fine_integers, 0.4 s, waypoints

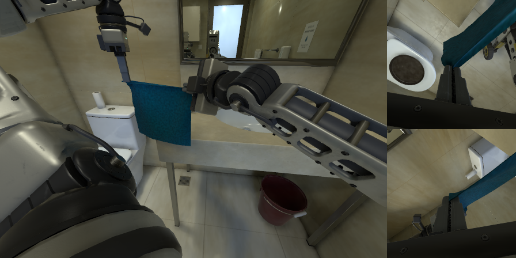R 317 386 1016, 10 98 -17, -36 -12 -92, 2. L 200 563 1031, 0 0 -100, -35 -94 0, 2. Camera 95 71 1104, 53 68 -51, 79 -61 0
31689,38551,101559,-16998,3929,1860,183,20012,56256,103097,30918,-5509,6,240

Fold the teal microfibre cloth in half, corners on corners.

31891,38410,101508,-17022,3922,1803,31,20021,56306,103048,30951,-5501,-53,453
